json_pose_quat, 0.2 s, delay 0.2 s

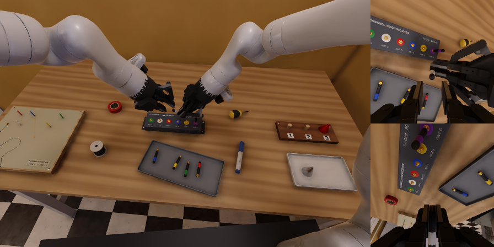R 498 -30 160, 6 54 -84, -97 -18 -18, 9. L 474 32 223, 25 -48 -84, 6 -86 51, 27. Camera 50 -4 670, 61 -4 -79, -7 -100 0
{"right": {"position": [0.498, -0.030, 0.160], "rotation": [0.241, -0.752, 0.595, 0.152], "gripper": 0.009}, "left": {"position": [0.474, 0.032, 0.223], "rotation": [0.259, 0.957, 0.063, 0.111], "gripper": 0.027}}

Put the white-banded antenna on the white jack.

{"right": {"position": [0.497, -0.030, 0.160], "rotation": [0.241, -0.752, 0.595, 0.151], "gripper": 0.006}, "left": {"position": [0.479, 0.025, 0.210]}}
